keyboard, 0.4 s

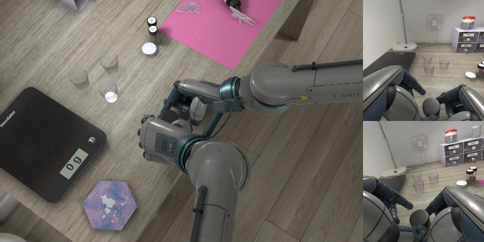R -44 726 318, -60 65 -46, -62 -2 78, 10, tips 14 24 122, 16 64 123, 7 33 70, -8 28 64, -17 31 56. L -47 696 306, 5 81 59, 99 5 -15, 22, tips 15 -19 122, 15 -76 123, 6 -36 87, -9 -32 78, -18 -32 70. Camera 745, -2 92 40, 100 2 0

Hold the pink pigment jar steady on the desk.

R> z11 thumb -2 -18 2 index -2 19 2 middle 0 1 3 ring 0 -1 4 little -1 0 0 L> z4
